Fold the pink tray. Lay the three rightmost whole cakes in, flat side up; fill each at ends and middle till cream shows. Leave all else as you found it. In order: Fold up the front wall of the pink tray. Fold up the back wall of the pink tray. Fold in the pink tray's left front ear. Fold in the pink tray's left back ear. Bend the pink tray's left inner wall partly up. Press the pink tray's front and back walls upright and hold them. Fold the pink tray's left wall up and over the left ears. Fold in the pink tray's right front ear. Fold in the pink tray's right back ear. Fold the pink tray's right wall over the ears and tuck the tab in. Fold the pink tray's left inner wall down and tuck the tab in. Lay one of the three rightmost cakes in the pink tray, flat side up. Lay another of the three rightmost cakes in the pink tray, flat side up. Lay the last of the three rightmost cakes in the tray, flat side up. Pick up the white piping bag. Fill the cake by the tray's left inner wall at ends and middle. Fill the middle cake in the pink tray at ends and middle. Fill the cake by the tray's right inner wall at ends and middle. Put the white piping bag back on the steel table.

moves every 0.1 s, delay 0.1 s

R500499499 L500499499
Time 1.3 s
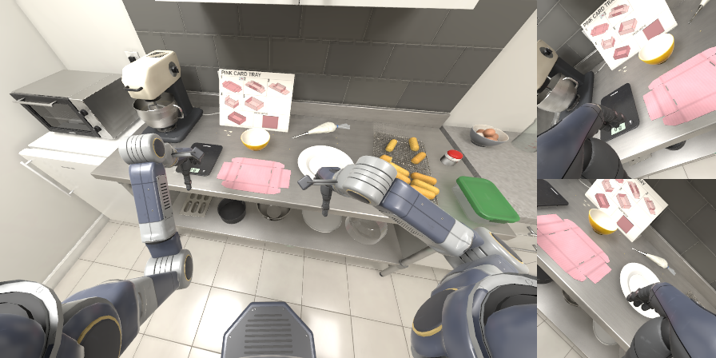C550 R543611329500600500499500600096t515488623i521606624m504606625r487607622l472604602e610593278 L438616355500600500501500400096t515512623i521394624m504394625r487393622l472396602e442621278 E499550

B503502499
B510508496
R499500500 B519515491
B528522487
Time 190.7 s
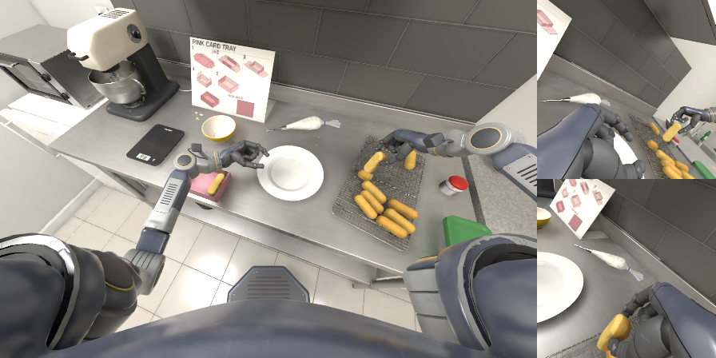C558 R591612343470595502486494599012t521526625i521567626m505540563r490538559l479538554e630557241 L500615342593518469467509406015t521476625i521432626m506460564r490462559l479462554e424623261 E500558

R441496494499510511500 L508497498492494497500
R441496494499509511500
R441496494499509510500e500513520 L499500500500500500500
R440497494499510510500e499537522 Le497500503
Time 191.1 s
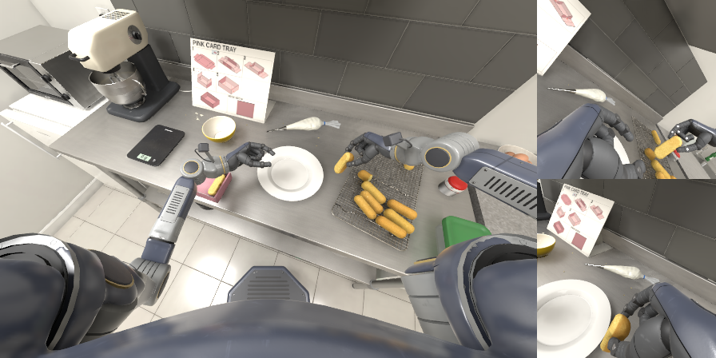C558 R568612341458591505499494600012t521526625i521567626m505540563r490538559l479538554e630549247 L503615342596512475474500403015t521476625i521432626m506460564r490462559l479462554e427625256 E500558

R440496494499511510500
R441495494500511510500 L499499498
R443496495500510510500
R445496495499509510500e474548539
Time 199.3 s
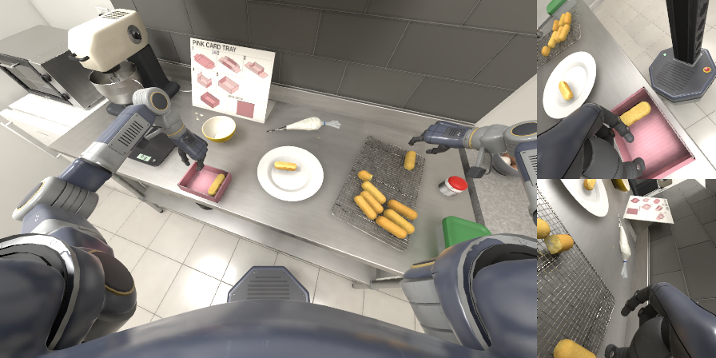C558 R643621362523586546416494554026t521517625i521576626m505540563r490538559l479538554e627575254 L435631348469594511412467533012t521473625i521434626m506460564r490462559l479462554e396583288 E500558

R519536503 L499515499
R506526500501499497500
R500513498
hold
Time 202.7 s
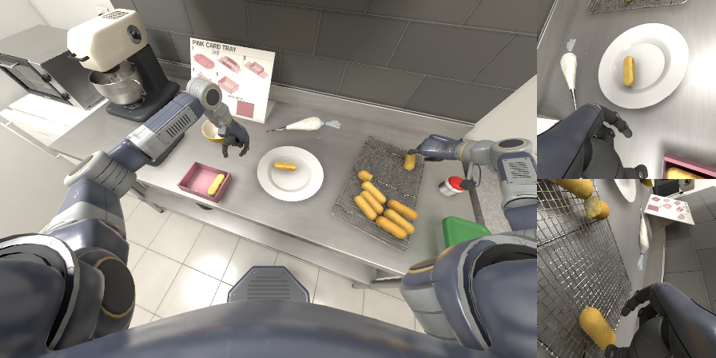C558 R650635364528582550412500548026t521517625i521576626m505540563r490538559l479538554e623581262 L475626359468594485417465457025t521482625i521425626m506460564r490462559l479462554e414582304 E500558

L559501517502462500500e549490523
L559500517502462500500e555490519
L558502516502463500500e560489515
L551512510501467500500e557494507
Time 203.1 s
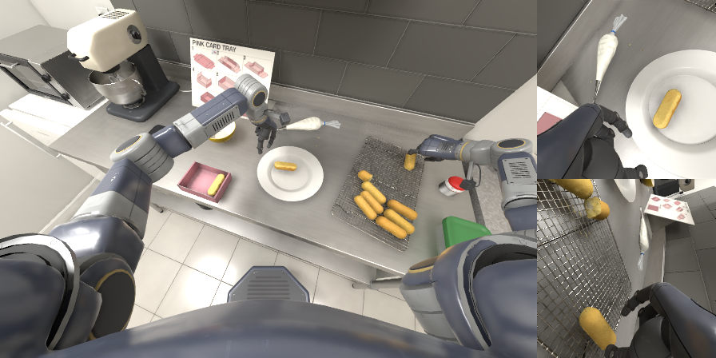C558 R650635364528582550412500548026t521517625i521576626m505540563r490538559l479538554e623581262 L502626366481594471453465419025t521482625i521425626m506460564r490462559l479462554e436578314 E500558

L540523503501472500500e548500501
L521527496501484500500
L504524493501495500500
L496514495
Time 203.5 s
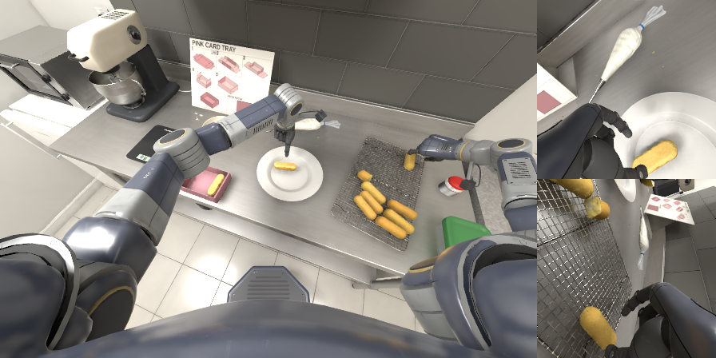C558 R650636364528582550412500548026t521517625i521576626m505540563r490538559l479538554e622581262 L520635368493594466488466407025t521482625i521425626m506460564r490462559l479462554e454578316 E500558

hold
hold
hold
L497509494502500499500
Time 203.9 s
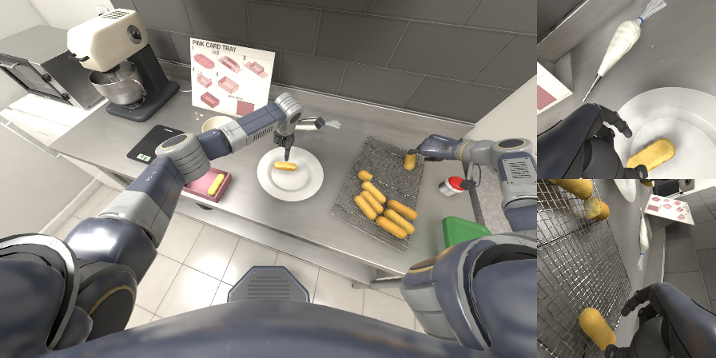C558 R650635364528582550412500548026t521517625i521576626m505540563r490538559l479538554e623581262 L520638367493594467489466407025t521482625i521425626m506460564r490462559l479462554e454580315 E500558

L494518490503500499500
L494520489502500499500
L496518491
L497515493
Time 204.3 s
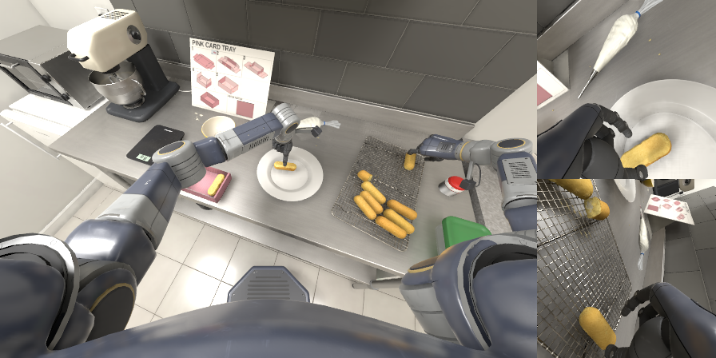C558 R650635364528582550412500548026t521517625i521576626m505540563r490538559l479538554e623581262 L519645365494595470488469406025t521482625i521425626m506460564r490462559l479462554e450584313 E500558

L498512495
L499506497
hold
Li500499499
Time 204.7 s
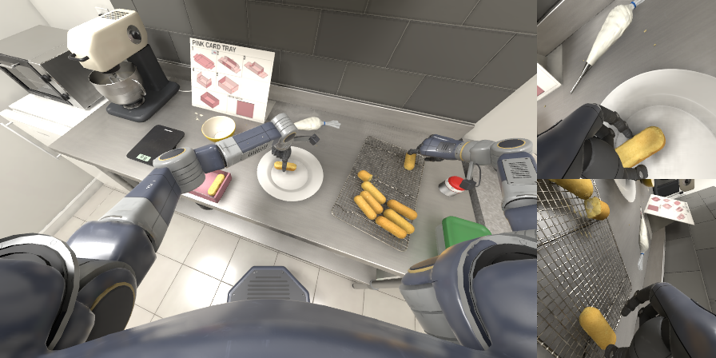C558 R650635364528582550412500548026t521517625i521576626m505540563r490538559l479538554e623581262 L518650363494595470488469406025t521482625i521426626m506460564r490462559l479462554e450587312 E500558

hold
Lt500491500i500503499
Lt500490500i500508501
hold
Li500507500
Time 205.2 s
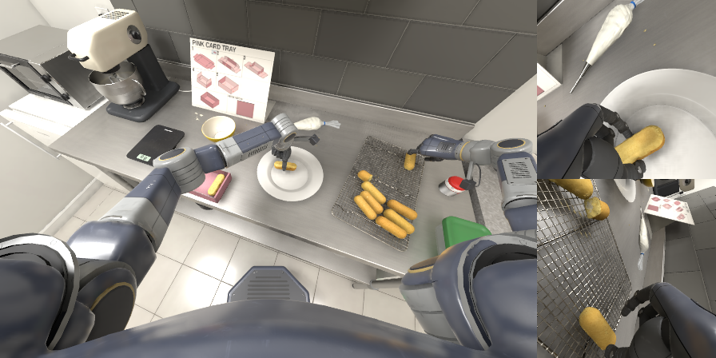C558 R650635364528582550412500548026t521517625i521576626m505540563r490538559l479538554e623581262 L518650363494595470488469406015t521475625i521430626m506460564r490462559l479462554e450587312 E500558

hold
hold
hold
hold
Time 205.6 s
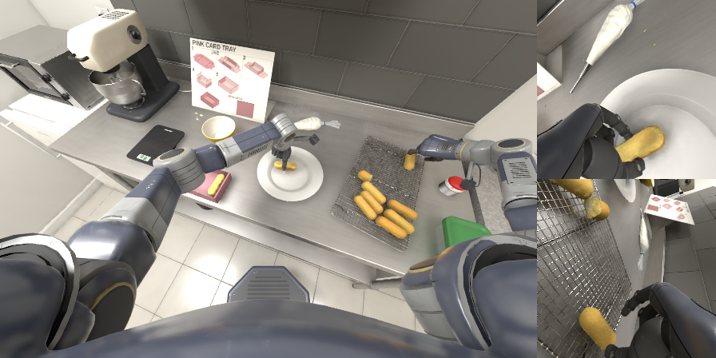C558 R650635364528582550412500548026t521517625i521576626m505540563r490538559l479538554e623581262 L518650363494595470488469406012t521474625i521434625m506460564r490462559l479462554e450587312 E500558

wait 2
L499496499
L499491499
L499479499
L498467498e496485507
L492458497500504500500e490481508
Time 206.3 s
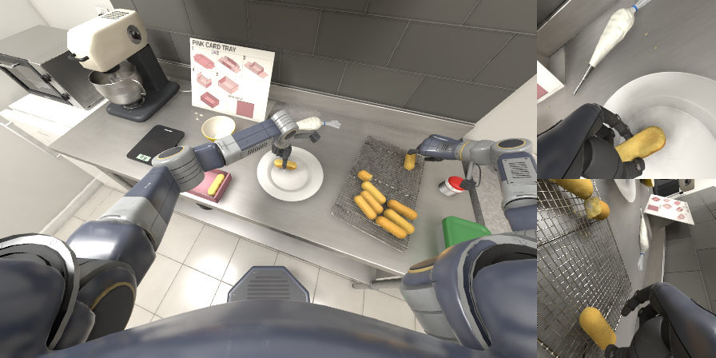C558 R650635364528582550412500548026t521517625i521576626m505540563r490538559l479538554e623581262 L518647363494595470488469406011t521473625i521434625m506460564r490462559l479462554e449586312 E500558

L483457496500510500500e481484505
L464470493499522500500e463494498
L447486489499533501500e449502490
L439496487499538501500e446506483
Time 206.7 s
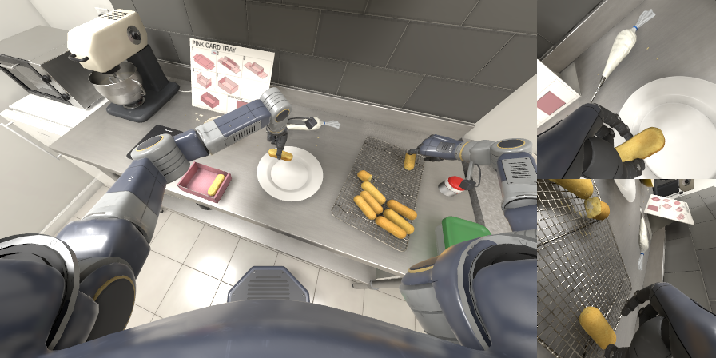C558 R650636364528582550412500548026t521517625i521576626m505540563r490538559l479538554e622581262 L510629361489595471472469409011t521473625i521434625m506460564r490462559l479462554e438580314 E500558

L438498487499538500500e450506479
L439498487498538500500e456505477
L440498487498539501500e462502477
L439499487499539501500e466499477
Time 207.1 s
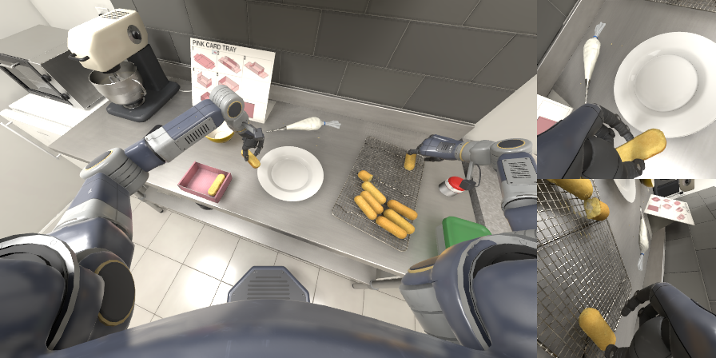C558 R650635364528582550412500548026t521517625i521576626m505540563r490538559l479538554e623581262 L483628357474595481427468439011t521473625i521434625m506460564r490462559l479462554e416583305 E500558

L438499487499539501500e469496478
L437499486499539501500
L438499487499539501500
L440505488499537501500
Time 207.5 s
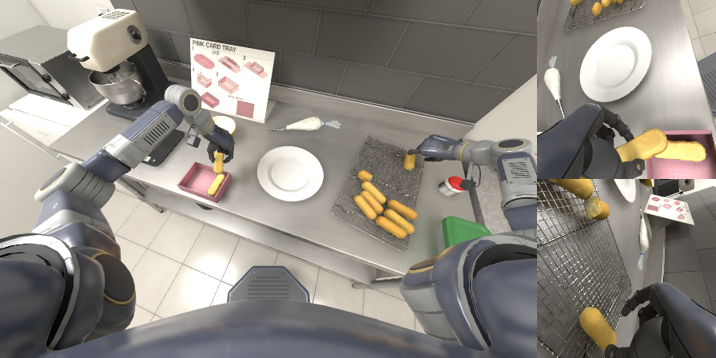C558 R650635364528582550412500548026t521517625i521576626m505540563r490538559l479538554e623581262 L456627352467594498406467491011t521473625i521434625m506460564r490462559l479462554e401582294 E500558

L447513489499533501500e486497485
L468521493499520501500e493501491
L489524497
L499516499
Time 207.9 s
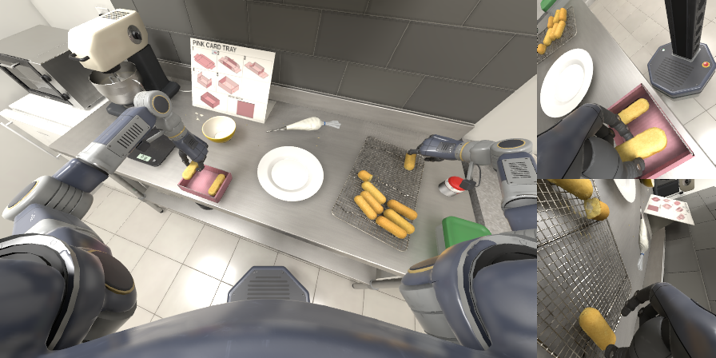C558 R650635364528582550412500548026t521517625i521576626m505540563r490538559l479538554e623581263 L435633348469594512412466533011t521473625i521434625m506460564r490462559l479462554e395582287 E500558

hold
hold
hold
hold
